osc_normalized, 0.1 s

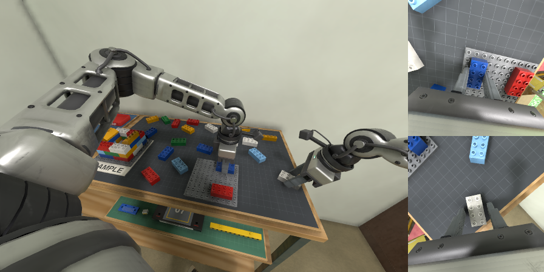R 500 -41 34, 7 39 -92, 99 -17 0, 48. L 426 162 37, 1 0 -100, -94 -34 0, 30. Base. Camera 111 47 406, 68 44 -59, 55 -84 0

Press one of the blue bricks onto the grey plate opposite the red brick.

[0.002, 0.003, 0.002, 0.000, 0.000, 0.000, 0.12, 0.004, 0.000, 0.034, 0.000, 0.000, 0.000, 1.00, 0.000, 0.000, 0.000]
